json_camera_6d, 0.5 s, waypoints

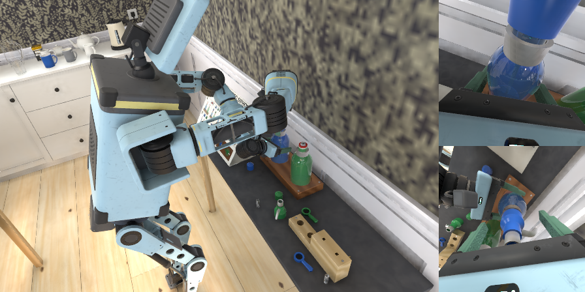R 257 -90 1270, 11 79 60, 32 -60 73, 110. L 275 -5 1343, 79 -7 61, 57 46 -68, 83. Base. Camera 941, -11 -79 -61
{"right": {"position": [0.257, -0.090, 1.270], "rotation": [-0.942, -0.111, 0.316, 0.317, -0.603, 0.732], "gripper": 0.110}, "left": {"position": [0.275, -0.005, 1.343], "rotation": [0.229, -0.887, -0.402, 0.572, 0.457, -0.681], "gripper": 0.083}, "base": [0.000, 0.000, 0.000]}

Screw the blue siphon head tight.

{"right": {"position": [0.257, -0.091, 1.271], "rotation": [-0.949, 0.265, -0.174, -0.297, -0.553, 0.779], "gripper": 0.071}, "left": {"position": [0.274, -0.005, 1.343], "rotation": [0.231, -0.885, -0.403, 0.572, 0.459, -0.680], "gripper": 0.073}, "base": [0.000, 0.000, 0.000]}
